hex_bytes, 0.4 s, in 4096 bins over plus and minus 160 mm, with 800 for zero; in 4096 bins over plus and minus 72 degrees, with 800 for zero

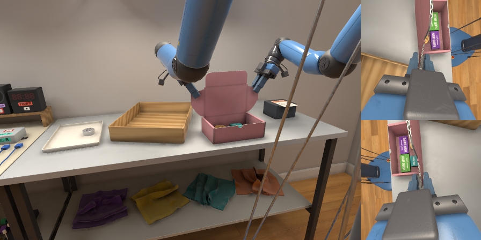R 334 203 957, -54 82 -18, -31 0 95, 17. L 61 204 899, 57 82 0, -1 1 -100, 18. Base. Camera 1121, -1 34 94, 100 3 0

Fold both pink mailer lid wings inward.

8018047FC8017FC800EAB804801805800800800EA1800800800
